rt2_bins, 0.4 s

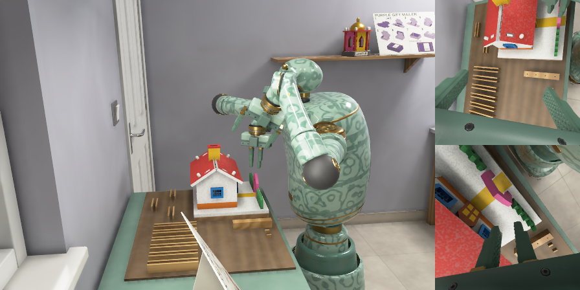R 309 35 983, 7 6 -100, -88 47 -4, 20. L 358 238 1151, 40 -41 -82, -87 12 -48, 110. Base. Camera 566 1457 1479, -8 -96 -28, -100 9 -3

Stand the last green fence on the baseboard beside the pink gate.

0 132 100 159 142 127 61 208 128 128 128 128 128 128 0 128 128 128
